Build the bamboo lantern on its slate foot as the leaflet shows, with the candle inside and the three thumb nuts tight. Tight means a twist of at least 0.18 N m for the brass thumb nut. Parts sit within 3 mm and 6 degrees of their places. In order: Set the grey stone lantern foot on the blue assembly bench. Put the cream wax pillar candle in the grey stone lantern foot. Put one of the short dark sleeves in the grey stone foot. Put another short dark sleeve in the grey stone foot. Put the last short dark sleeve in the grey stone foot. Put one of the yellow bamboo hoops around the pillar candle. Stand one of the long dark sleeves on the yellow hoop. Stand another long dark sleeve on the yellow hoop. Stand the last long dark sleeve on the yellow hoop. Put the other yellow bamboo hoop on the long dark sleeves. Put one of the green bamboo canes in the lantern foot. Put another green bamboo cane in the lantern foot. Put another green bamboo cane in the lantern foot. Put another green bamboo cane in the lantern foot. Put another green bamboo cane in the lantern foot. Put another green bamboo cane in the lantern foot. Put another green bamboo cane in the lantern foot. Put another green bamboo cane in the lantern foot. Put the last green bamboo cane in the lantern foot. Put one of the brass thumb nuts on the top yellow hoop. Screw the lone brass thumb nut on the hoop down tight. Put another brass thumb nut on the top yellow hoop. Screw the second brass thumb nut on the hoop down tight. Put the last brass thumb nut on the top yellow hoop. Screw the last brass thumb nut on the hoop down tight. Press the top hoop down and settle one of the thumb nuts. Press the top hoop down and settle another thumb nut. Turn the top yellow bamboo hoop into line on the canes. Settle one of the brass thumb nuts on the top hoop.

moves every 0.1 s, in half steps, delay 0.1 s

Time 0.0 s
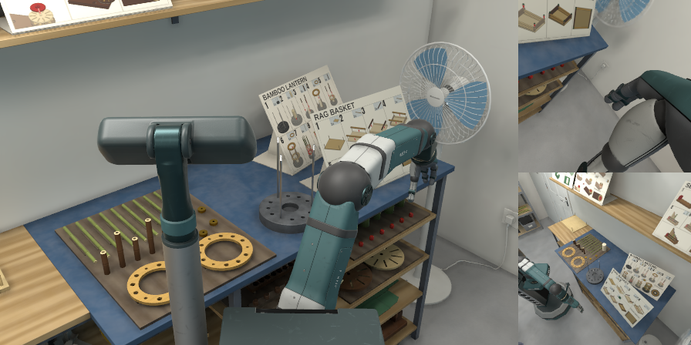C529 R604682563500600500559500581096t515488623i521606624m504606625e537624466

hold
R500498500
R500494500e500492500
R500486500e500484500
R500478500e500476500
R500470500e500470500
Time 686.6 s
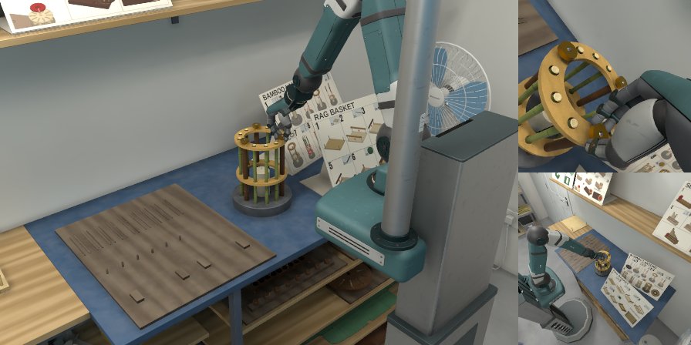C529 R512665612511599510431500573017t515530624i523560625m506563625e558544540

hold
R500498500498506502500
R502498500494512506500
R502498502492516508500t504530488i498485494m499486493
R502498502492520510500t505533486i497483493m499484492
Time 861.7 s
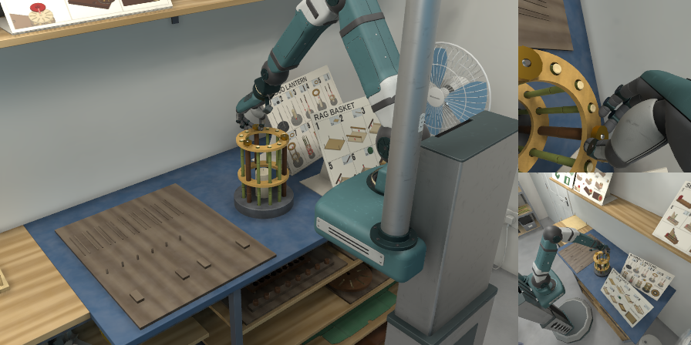C529 R492665629524592532409510539025t517530623i521577625m504563625e546553552

R502502500496506502500t502532486i500475494m501485495
Rm501485494
Rt501532486i500481495
hold
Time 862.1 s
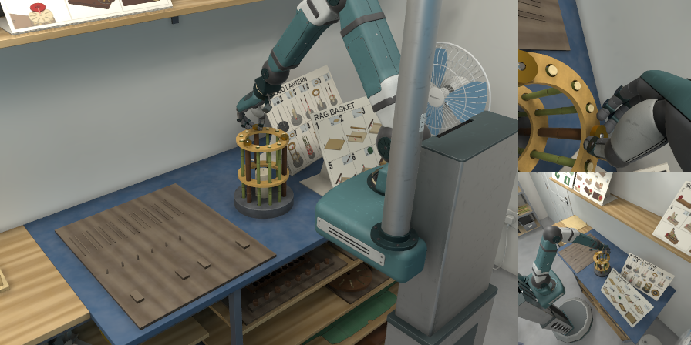C529 R492665630523593530410508542021t518531623i520572624m505562626e546553552

hold
R502506500496504500500
R502506500494508502500
R502504502492512504500
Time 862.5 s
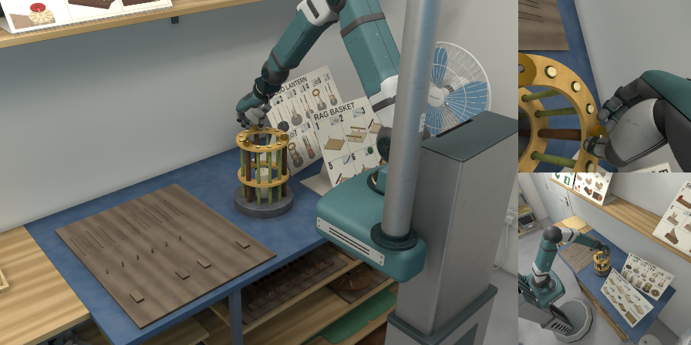C529 R492665629522593529411508544021t517531624i520571624m504562626e546553552

R502504502490516506500
R502504502488520511500t501533485i501483496m500484493
R502504502488522511500
R502504502489522513500
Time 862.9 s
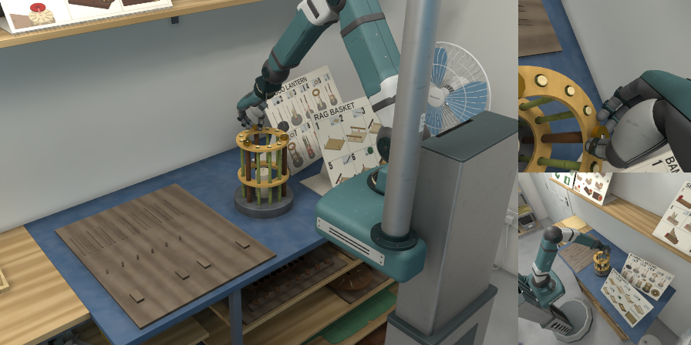C529 R492665629519596520416505555021t515531623i521570625m504563626e546553553

R502506502491524512500
R502504502491524512500
R502506502491522512500
Rt506533485i499487496m502482492
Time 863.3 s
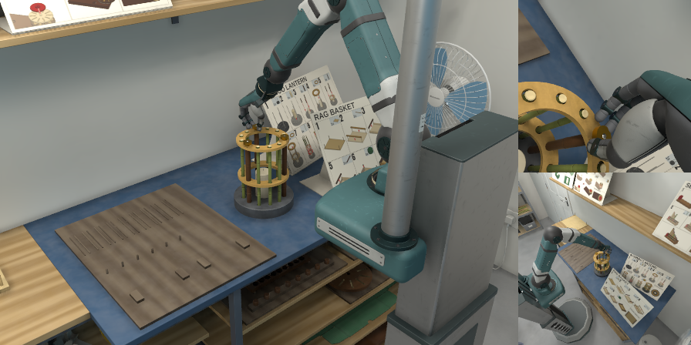C529 R492665629512599512426501567020t513531623i522568625m503563626e547553553

R502506502496506502500
hold
R500506500
R500500500500500500500
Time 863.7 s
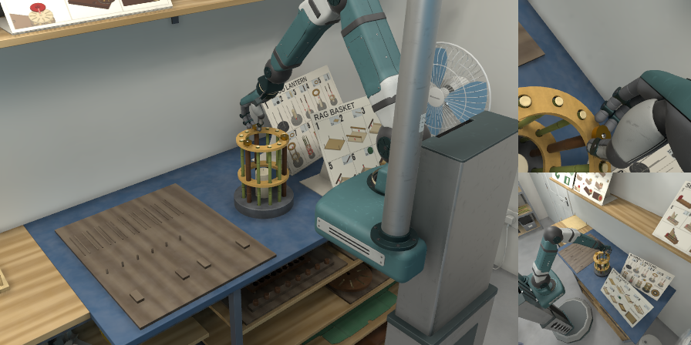C529 R492665630510599510429500570020t513531623i521567625m504564626e547553553

hold
hold
hold
Rt506529488i500490497m500484493
Rt502513496i500496499m500493498
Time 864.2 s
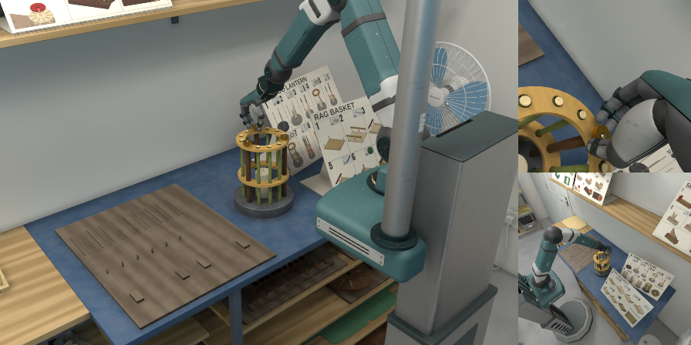C529 R492665630510599510429500570019t513531623i521567624m504564626e547553553

Rt500499500i500501500m500501500
Rt500497500i500503500m501503500
Rt500496500i500505500m501504500
Rt501487500i500512500m501513499
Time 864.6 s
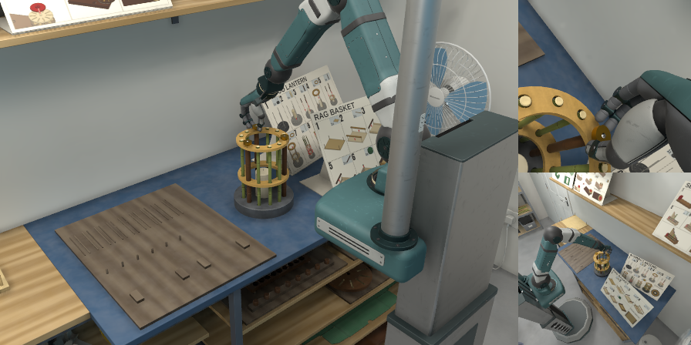C529 R492665630510599510429500570024t513528624i521569624m504566626e547553553

Rt501487500i500508500
Rt501491501i500503501m500508500
Ri500499501
hold
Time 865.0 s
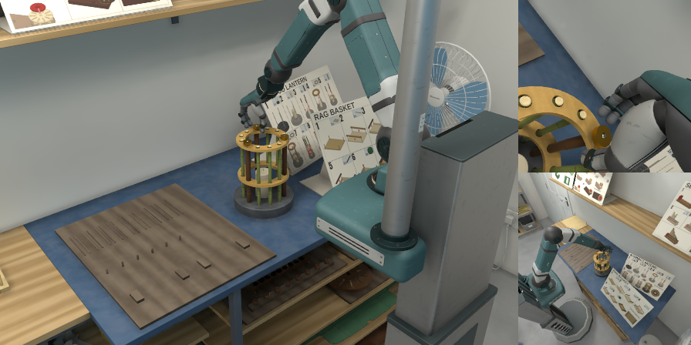C529 R492665630510599510429500570046t514516624i521578625m505578625e547553553

hold
hold
R500498500502492494500t501494500i500507500m500506500
R502498500505482488500
R502500500507476486500
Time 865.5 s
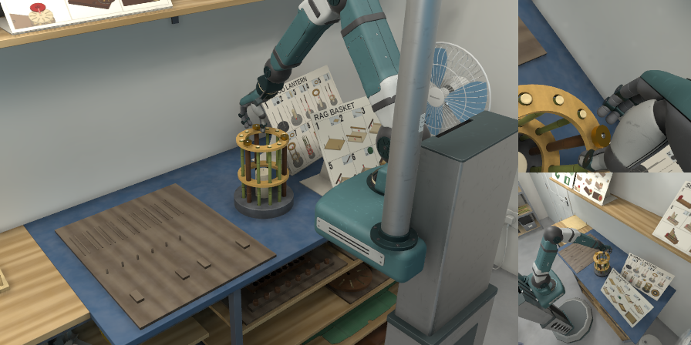C529 R492664630513599511426502567052t515513625i521580626m505581626e547553553

R500500498509474484500
R498502496511474485500
R498502496511476487500
R500502498506484492500
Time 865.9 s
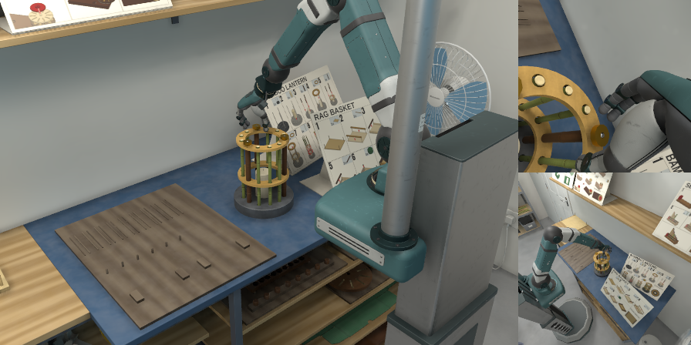C529 R492665630520596522415506553058t515510625i521583626m504584626e546553553

hold
R502502500500500500500
hold
hold
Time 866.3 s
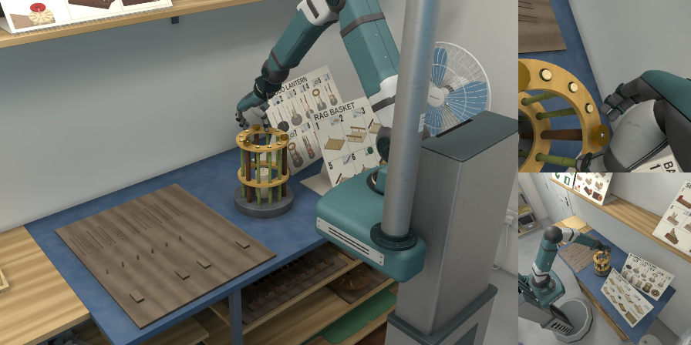C529 R493665629522595524413507549058t515510625i521583626m504584626e546553553

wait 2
R498500498t500507500i500495500m500495500
hold
R500500500m500494500
Rt500504500i500495500m500494500
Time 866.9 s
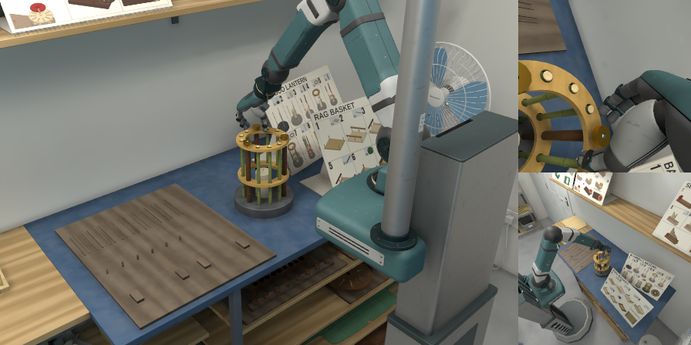C529 R492665629521595524413507549049t515516625i521579626m505579626e546553553

Rt500504500i500495500m500494500
Ri500499500m500494500
Rt500504500i500501500m500494500
Rt500504500m500494500
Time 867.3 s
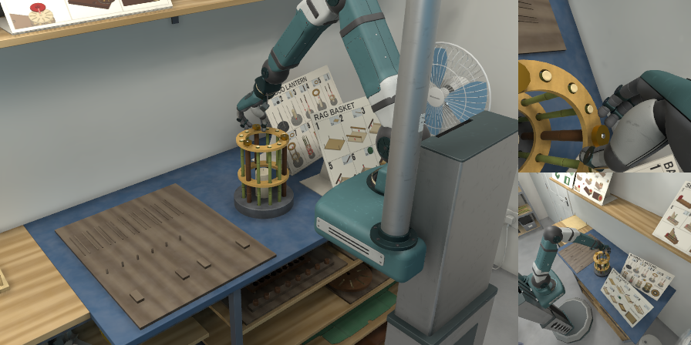C529 R492665629521595524413507549040t516520625i521578626m505572626e546553553

Rt500505500m500494500
Rt500505500m500494500
Rt499505500m500494500
Rt499505500m500499500
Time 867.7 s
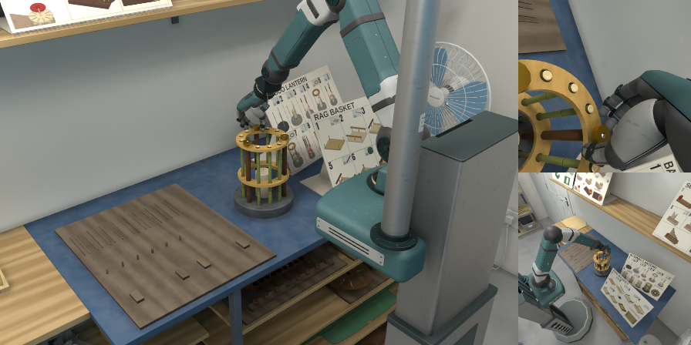C529 R492665629521595524413507549032t516525625i521579626m505566626e546553553

Rt500505500m500499499
Rt500505500
Rt500501500i500498500m500497499
Rt500506498i500494499m500495498
Rt501511496i500491499m500493498
Rt501515495i500489498m500492497
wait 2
Rt501523492i500485497m500489496
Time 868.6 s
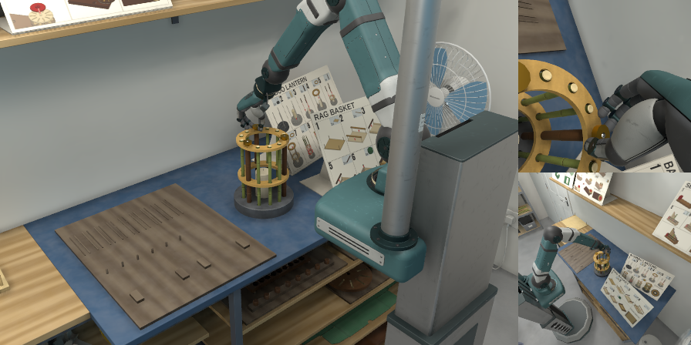C529 R492665629521595524413507549024t516531624i521576625m504564626e546553553

Rt503534485i499477494m500485494
R500502500t503535484i499476494
Rt502535483m501485493
Ri501481495m502484493
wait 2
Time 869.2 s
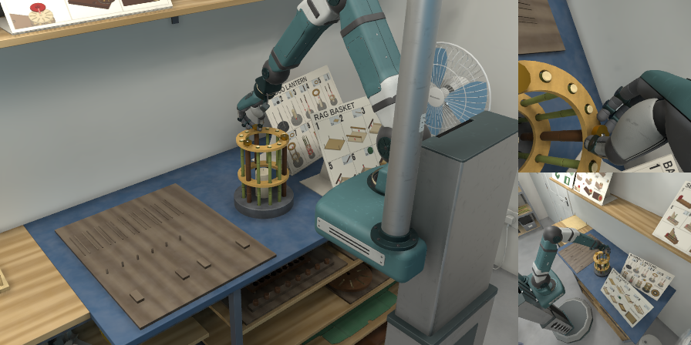C529 R492665629521595525413506549020t517532624i520571624m504564626e546553553

hold
R500506500496502500500t499534484
R500506500494506502500
R500506500492512504500
R500506502490516506500
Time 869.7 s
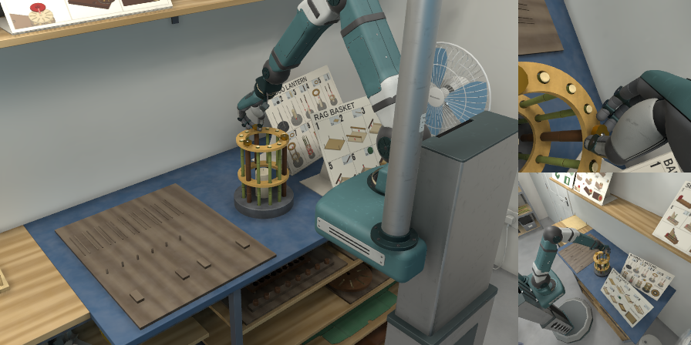C529 R492665629520595523414505551020t517532624i520571625m505564626e546553553

R500506502490520508500
R500506502490522510500
R498506502491522512500
R498506502491522512500
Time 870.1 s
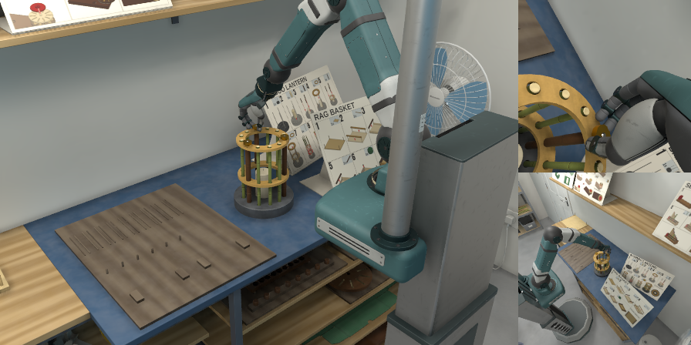C529 R492665629515598515422502562020t515532624i521570625m505564625e547553553

R498506502491522512500t503535483i499485495m500483493
R498506500491520512500
R498506500494514508500
Rt506536483i500487496m500484494
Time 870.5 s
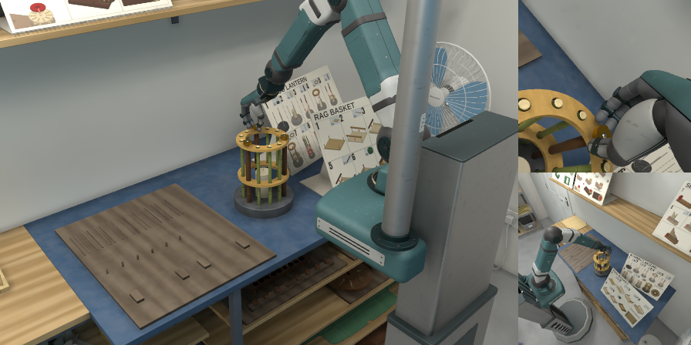C529 R492665629507599508432499574019t512532624i521568624m505564625e547553553

hold
hold
R498500502500500500500t508536483m500482493
hold
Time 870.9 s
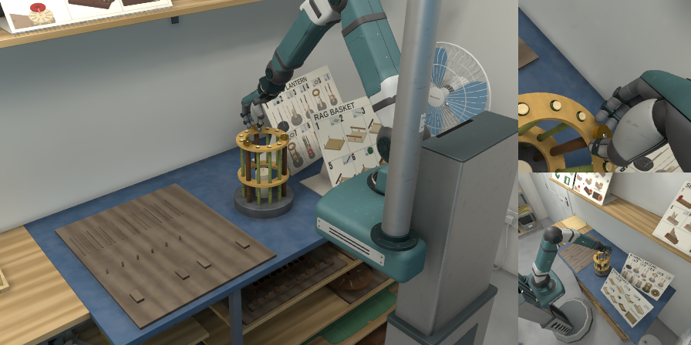C529 R492665629506600507434498575019t511532624i521567624m505565625e547553553

R498502500
hold
R500500500
hold
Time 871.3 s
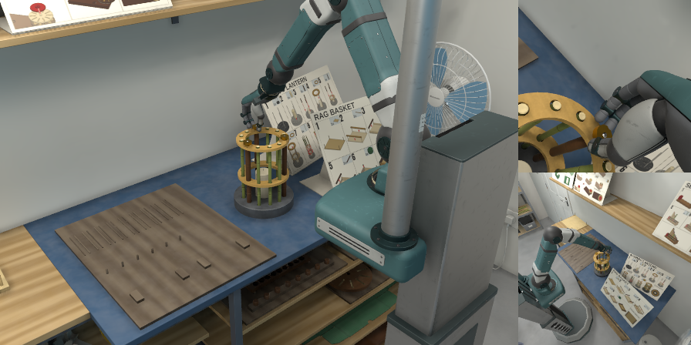C529 R492665629506600507434498575019t512532624i522567624m504565625e547553553

hold
Rt508535483i499487496m501481492
Rt506526489i499491497m501486495
Rt501508498i500497499m500496499
Rt499499500i500501500m499501500
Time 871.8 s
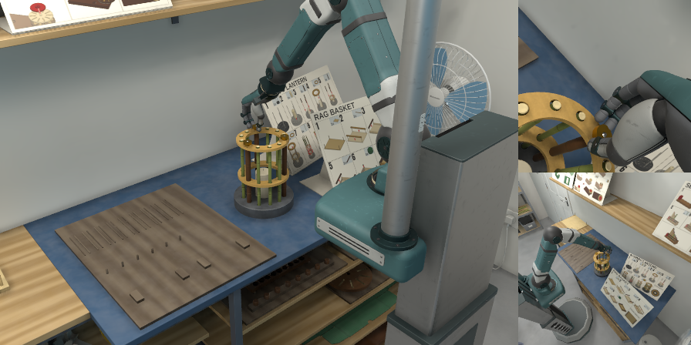C529 R492665629506600507434498575019t513532624i521568624m505565626e547552553

R498502502t499496500i501509502m499502500
Rt500493500i500509501m500505499
Rt502485500i500516501m500511499
Rt503487500i500510501m500509499
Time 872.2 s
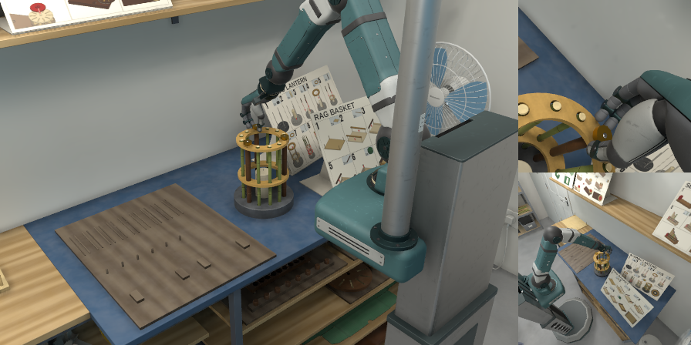C529 R492665629506600507434498575026t512528624i522571624m504568626e547553553

Rt502492500i500503501m500505500
Rt501498500i500496500
Rt501501500
hold
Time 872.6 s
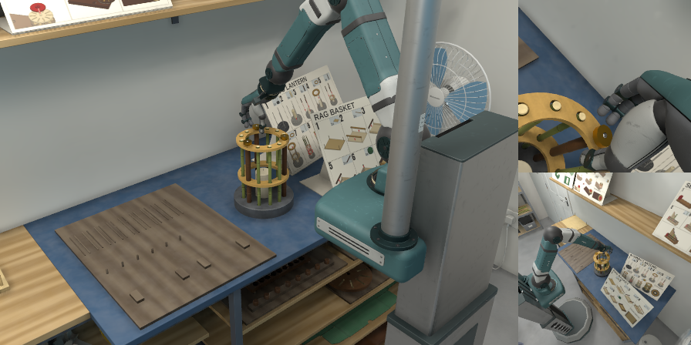C529 R492665629506600507434498575046t514516624i522578625m504577625e547553553

hold
R502498502502494496500t500492500i500508500m500507500
R502496502502488490500t500486500i500514500m500513500
R500496500505478486500
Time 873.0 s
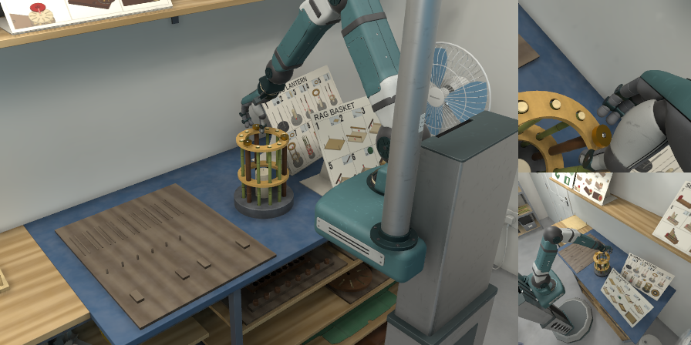C529 R492665630508599508432499573051t515514624i522580625m504580625e547553553

R498500496509470482500
R498502494513466479500
R500502494513464479500
R500502496515464479500
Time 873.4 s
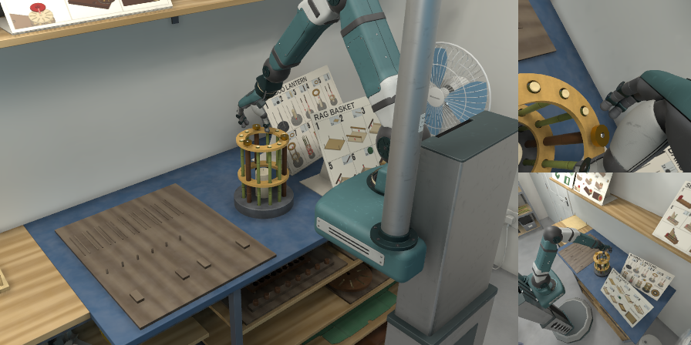C529 R492664629518597518418505557071t515504624i522590625m504590625e547553553

R500502496517466481500
R500504496515470485500
R502504496515472487500
R502504496515474487500
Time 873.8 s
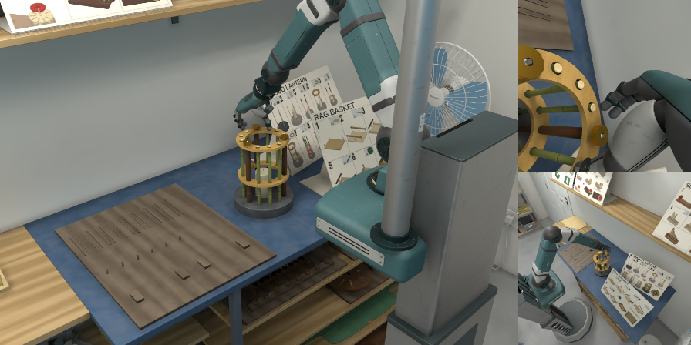C529 R493665629524591534408510537071t515504624i522590625m504590625e546552552

R502504496516476489500
R500504498510486494500
hold
R500500500
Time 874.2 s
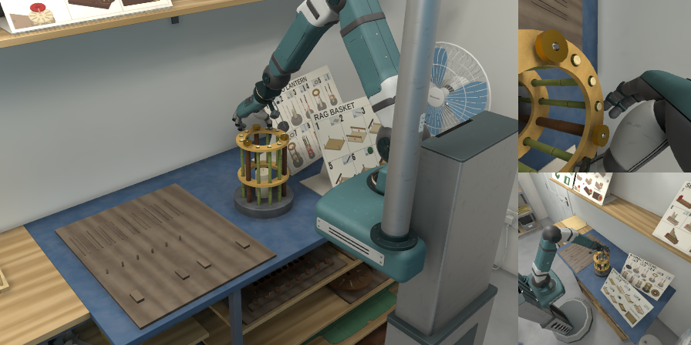C529 R493665629524586546404514525071t515504624i522590625m504590625e546552551

hold
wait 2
R500502498t500507500i500494500m500495500
hold
Rt500507500i500494500m500495500
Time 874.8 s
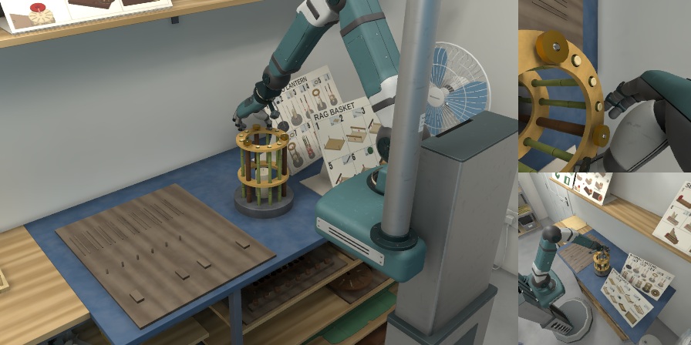C529 R493665629524586546404514525066t515507624i521587625m504587625e546552551

Rt500506500i500499500m500495500
Rm500495500
Rt500504500m500495500
Rt500504500m500495500
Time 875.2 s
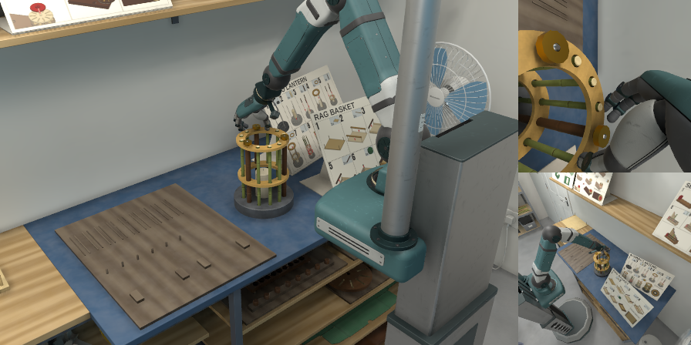C529 R493666629524586546404514525056t515513624i521587625m504581625e546552551

Rt500504500m500495500
Rm500495500
Rt500503500m500495500
Rt500503500m500495500
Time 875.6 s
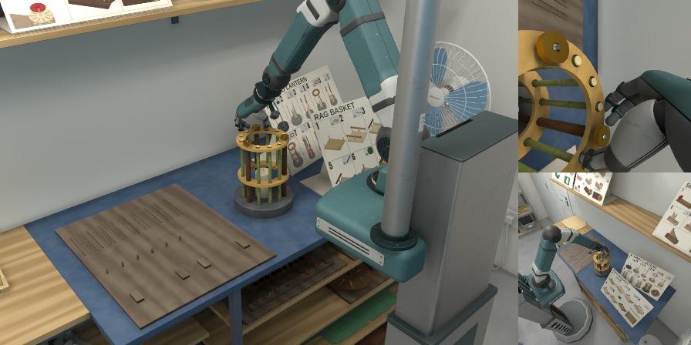C529 R493666629524586546404514525049t515517624i521587625m504575625e546552551

Rt500503500m500495500
Rt500503500m500495500
Rt500503500m500495500
Rt500503500m500495500
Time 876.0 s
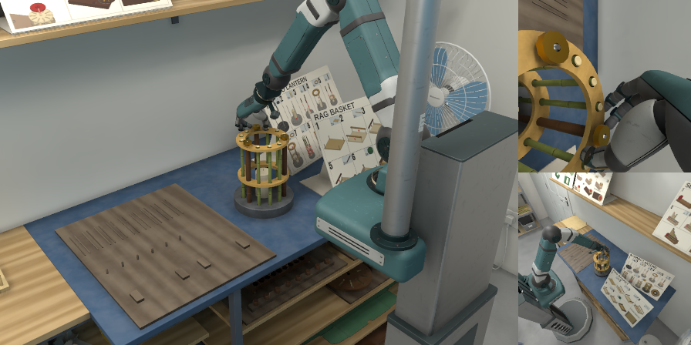C529 R493666629524586546404514525043t515520624i521587625m504569625e546552551

Rt500498500m500495500
Rt500502499i500496500m500499499
Rt501508498i500492500m500497498
Rt501514497i499489500m500496497
Rt501513498i499489500
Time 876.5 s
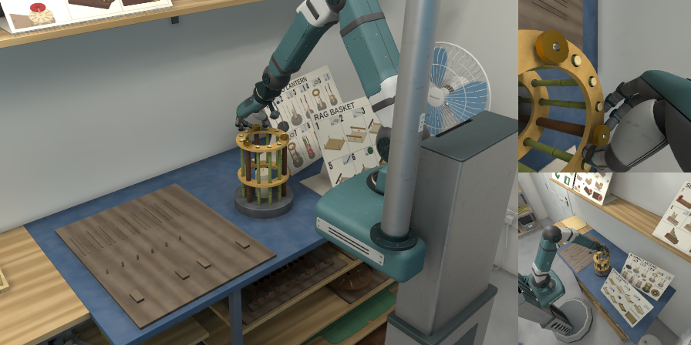C529 R493666629524586546404514525036t515525623i521585625m504566625e546552551

Rt501510499i500489500m501494499
Rt501508499i500489500
Rt501508498i501488499m500494499
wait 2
Rt501518494i500482498m501492497
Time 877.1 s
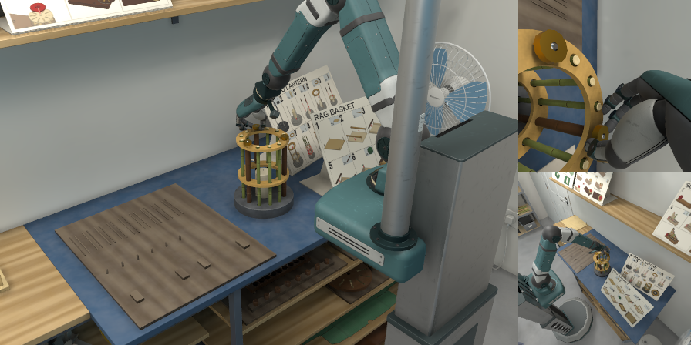C529 R493665629524586546404513525028t516530623i521582625m504564625e546552551

Rt503529488i500474495m501488495
Rt503530488
Rt503530487i500473494m500486495
R500502496
hold
Rm501486494
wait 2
R500504496496504502500
R498504496492510504500
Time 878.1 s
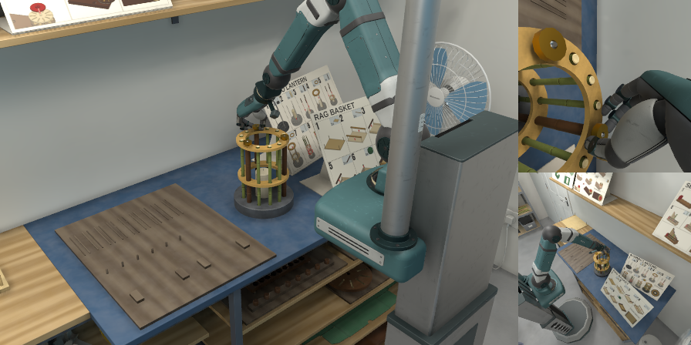C529 R493665629524586546404513525026t517532623i520581625m504564625e546552551

R498502496488514507500t501529487
R498502498486520509500
R498502498484524511500
R498502498485526513500t502530487i501477496
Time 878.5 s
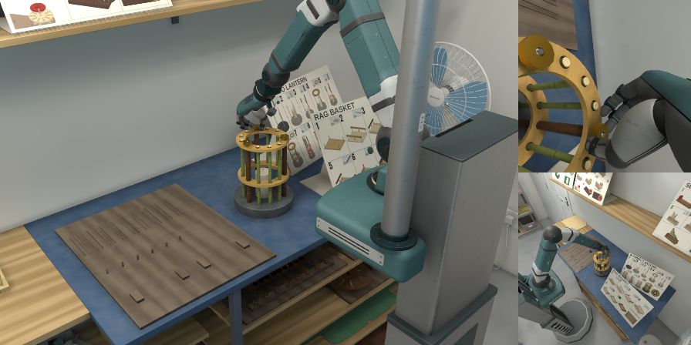C529 R493665630524590537407511534025t516531623i520579625m504564625e546552552

R498502498485526513500
R498504498485528513500t503531486i501482496m500485493
R498506500485528515500i501487497
R498504500487528515500
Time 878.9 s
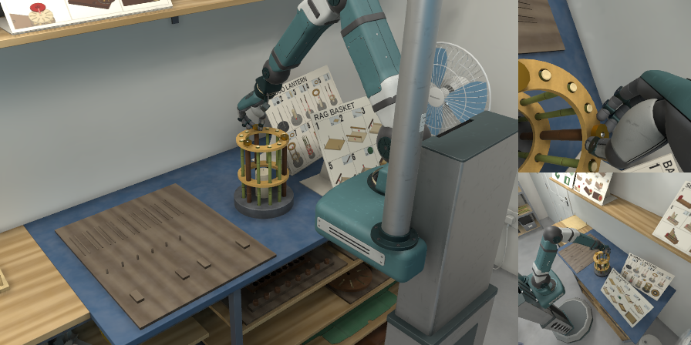C529 R492665629520595523414506551020t516532623i520571625m504564625e546553553

R498504502487528515500
R498504502489528517500
R498502502491526516500
R498502502491524514500t503530486i500491498m502483493
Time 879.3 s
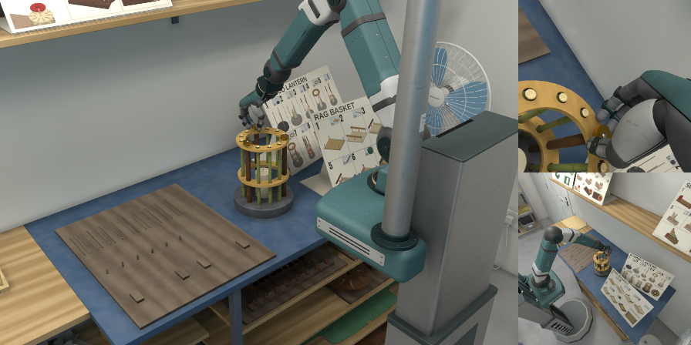C529 R492665629512599511426501568019t514532623i521569624m503564625e547553553

R498504502494514508500
hold
R498504500498502500500t506530486i499494498
hold
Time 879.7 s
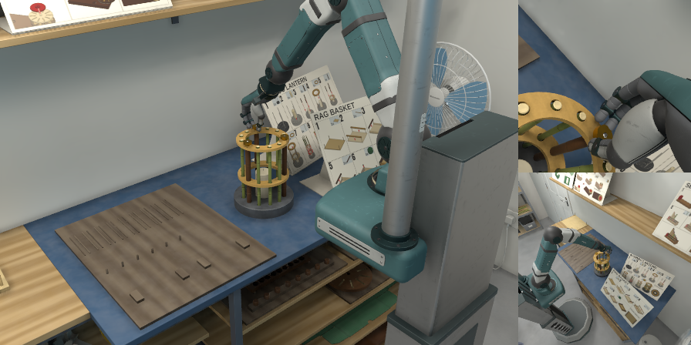C529 R492665629506600507434499575019t512532623i522568624m504565625e547553553

hold
R498500500500500500500
hold
Rt507530486
hold
R500500500500500500500
hold
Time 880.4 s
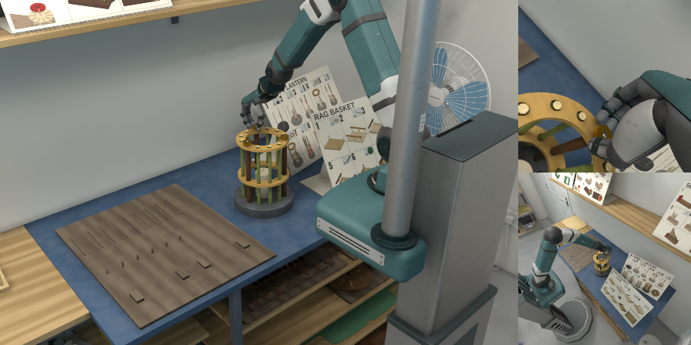C529 R492665629506600507434499575019t513532623i521568624m504565625e547553553

hold
hold
R500500500500500500500t506532485i500490497m501478491
Rt499523489i500488496m501479493
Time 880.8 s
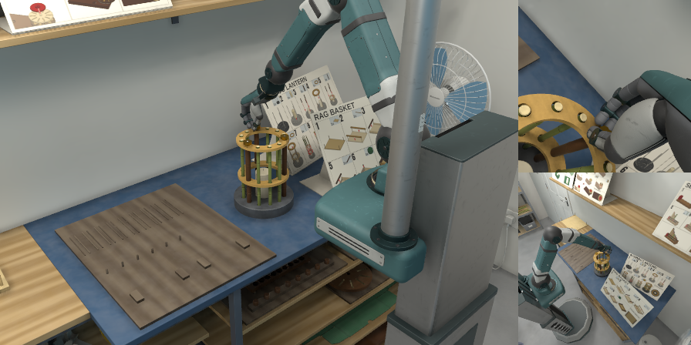C529 R491665629506600507434498575002t522547618i521562622m504565625e547552553

Rt497510496i500488496m500481493
Ri500486496m500484495
Rt499509496m500485494
Ri499486495m501484494
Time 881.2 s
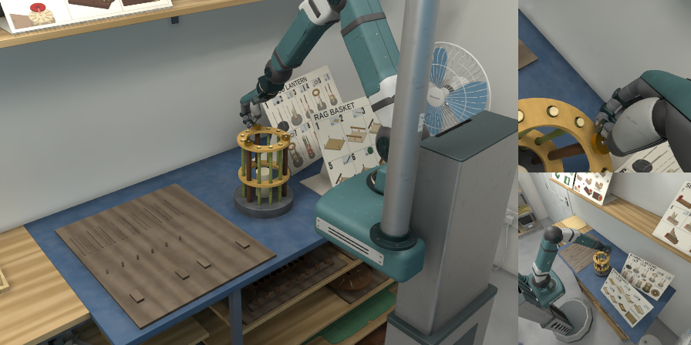C529 R491664630506600508434498575000t520556615i521562623m504557625e547553553

Rt499510494i499486495m501483493
Ri499485495
Rt499510493m503486494
Rt498502498i500491497m500491496
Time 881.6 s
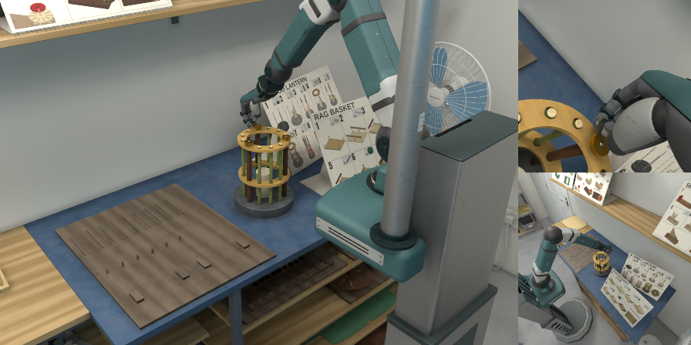C529 R491664630506600508434498575000t520556615i521562624m505554625e547552553

Rt496480505i500504501m499506499
Rt495462508i500515503m498520501
Rt496461508i501517503m499519499
Rt496457509m499516499
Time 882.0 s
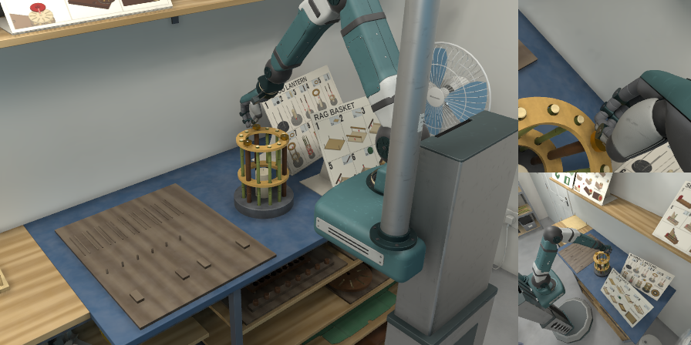C529 R491663630506600508434498575006t518547615i521570626m505567626e547552553

Rt497462506i500504500m499507499
Rt498482502m500501500
Rt500501500
Rt500508500
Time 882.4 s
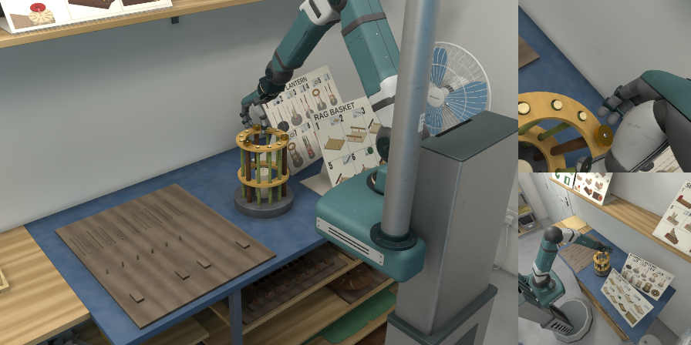C529 R492665629506600507434499575054t514508623i521578626m504577625e547553553

Rt501508500i500499499
Rt500504501
Rt500502501i500499499
Rt500501501
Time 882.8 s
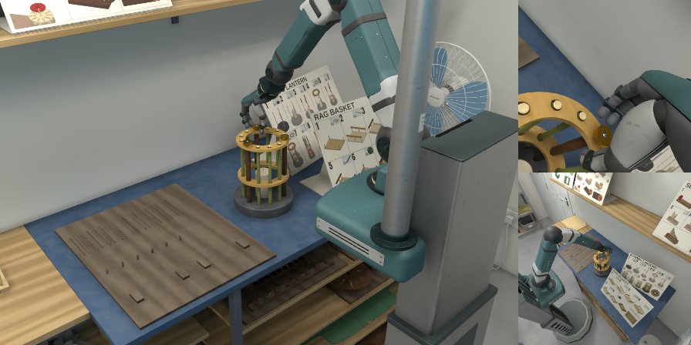C529 R492665629506600507434499575045t515516624i521577625m504576625e547552553

R494502502500498498500
R486508503500494496500
R480510497502488494500
R477506489506484494500
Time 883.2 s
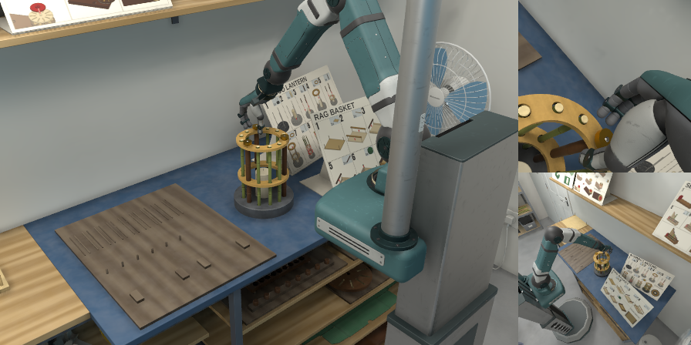C529 R490666629508599507431500573044t515517624i521576625m504576625e546553554

R477504483508482494500
R479506479508480494500
R481508479508482494500
R483506483506484496500
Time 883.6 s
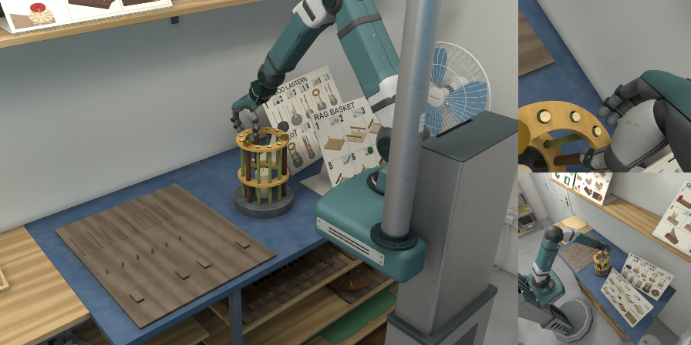C529 R486667626511598514422500563044t515517624i521576625m504576625e544554553

R489504488
R496502494500496498500
hold
R500500500500500500500t500504500i500497500m500496500
